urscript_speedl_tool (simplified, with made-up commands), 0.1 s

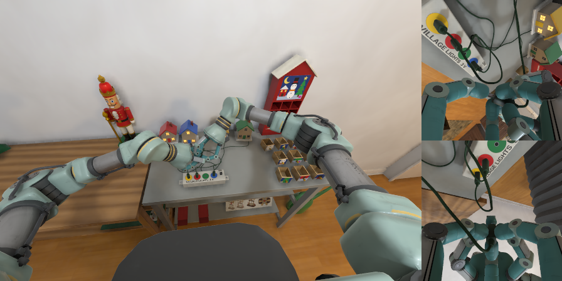R -45 458 385, -57 69 -45, 25 -38 -89, 10, tips 0 -14 132, 11 6 132, -11 6 132. L -50 474 380, 54 74 40, -22 -33 92, 12, tips 0 14 132, 12 -6 133, -13 -7 132. Base. Camera 639, 0 69 72, 100 0 0

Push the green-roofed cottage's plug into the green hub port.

right: speedl(in_tool([0.000, 0.000, 0.000, 0.00, 0.00, 0.00]), a=5)
right: rq_move(255)
right: set_thumb([0.000, 0.021, -0.028])
right: set_index([-0.037, -0.016, -0.039])
right: set_middle([0.037, -0.015, -0.039])
left: speedl(in_tool([0.000, 0.000, 0.000, 0.00, 0.00, 0.00]), a=5)
left: rq_move(255)
left: set_thumb([0.000, 0.000, 0.000])
left: set_index([0.000, 0.000, 0.000])
left: set_middle([0.000, 0.000, 0.000])
set_base([0.000, 0.000, 0.00])
